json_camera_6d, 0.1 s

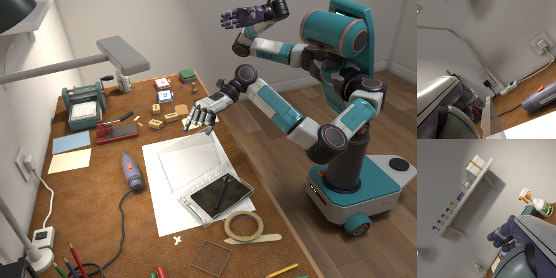R 106 -459 1210, -46 50 -74, -88 -14 45, 93, tips 15 -10 122, 21 103 119, 4 105 123, -13 105 119, -28 101 98. L -35 -27 993, -34 90 26, 71 6 71, 51, tips 15 0 122, 15 -95 121, 6 -36 87, -9 -32 78, -19 -32 70. Camera 710, -8 -81 -59
{"right": {"position": [0.106, -0.459, 1.210], "rotation": [-0.116, -0.855, -0.506, -0.883, -0.145, 0.447], "gripper": 0.093, "thumb": [0.015, -0.010, 0.122], "index": [0.021, 0.103, 0.119], "middle": [0.004, 0.105, 0.123], "ring": [-0.013, 0.105, 0.119], "little": [-0.028, 0.101, 0.098]}, "left": {"position": [-0.035, -0.027, 0.993], "rotation": [-0.623, -0.424, 0.657, 0.706, 0.057, 0.706], "gripper": 0.051, "thumb": [0.015, 0.000, 0.122], "index": [0.015, -0.095, 0.121], "middle": [0.006, -0.036, 0.087], "ring": [-0.009, -0.032, 0.078], "little": [-0.019, -0.032, 0.070]}}

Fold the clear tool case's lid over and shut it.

{"right": {"position": [0.106, -0.459, 1.210], "rotation": [-0.116, -0.855, -0.506, -0.883, -0.145, 0.447], "gripper": 0.093, "thumb": [0.015, -0.010, 0.122], "index": [0.021, 0.103, 0.119], "middle": [0.004, 0.105, 0.123], "ring": [-0.013, 0.105, 0.119], "little": [-0.028, 0.101, 0.098]}, "left": {"position": [-0.013, -0.018, 0.960], "rotation": [-0.676, -0.390, 0.625, 0.674, 0.015, 0.738], "gripper": 0.050, "thumb": [0.015, 0.000, 0.122], "index": [0.016, -0.095, 0.121], "middle": [0.006, -0.036, 0.087], "ring": [-0.009, -0.032, 0.078], "little": [-0.018, -0.032, 0.070]}}
